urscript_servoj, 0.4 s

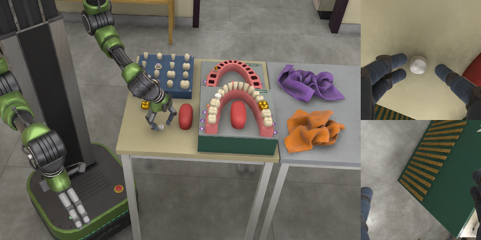R joints 0 15 88 0 -112 0, 618 -221 162, 53 0 -85, 85 0 53, 126, tips 0 -75 146, 12 74 147, -12 74 147. L joints -5 -16 97 -41 -78 -92, 366 264 16, 0 0 -100, 25 97 0, 37, tips 0 28 146, 12 -26 146, -12 -27 147. Torso joints 767. Base. Camera 1276 -369 1153, -55 44 -71, 62 79 1
servoj([0.0012, 0.2701, 1.5383, 0.0010, -1.9512, -0.0023]) # right
rq_move(0) # right
set_thumb([0.000, -0.075, 0.146]) # right
set_index([0.012, 0.074, 0.147]) # right
set_middle([-0.012, 0.074, 0.147]) # right
servoj([-0.0938, -0.2754, 1.7010, -0.7081, -1.3555, -1.5993]) # left
rq_move(181) # left
set_thumb([0.000, 0.028, 0.146]) # left
set_index([0.012, -0.026, 0.146]) # left
set_middle([-0.012, -0.027, 0.147]) # left
set_torso([0.767])
set_base([0.000, 0.000, 0.0000])

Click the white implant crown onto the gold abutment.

servoj([-0.0953, -0.2724, 1.6834, -0.7106, -1.3439, -1.5879]) # left
rq_move(198) # left
set_thumb([0.000, 0.022, 0.146]) # left
set_index([0.012, -0.022, 0.146]) # left
set_middle([-0.012, -0.022, 0.147]) # left
set_base([0.000, 0.000, 0.0002])
